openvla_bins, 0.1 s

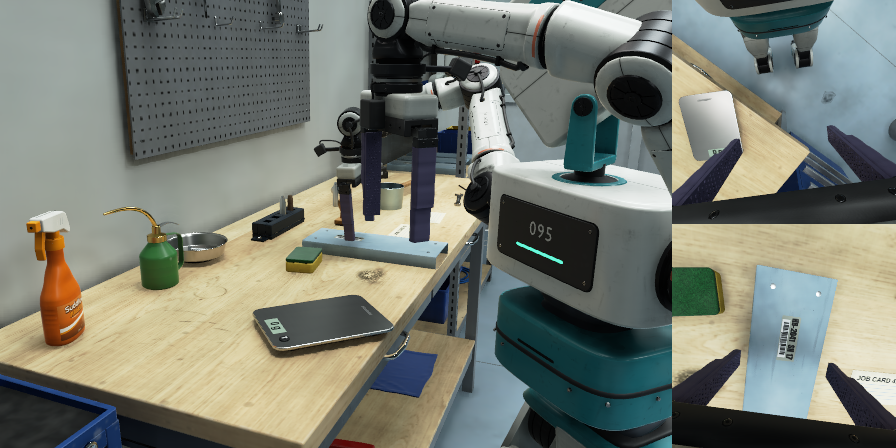R 59 4 1489, 9 94 34, 39 -35 86, 128. L 78 -7 807, 0 96 27, 38 25 -89, 128. Camera 1372, 0 -96 -27

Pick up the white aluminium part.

128 128 128 128 128 128 255 128 128 128 128 128 128 255
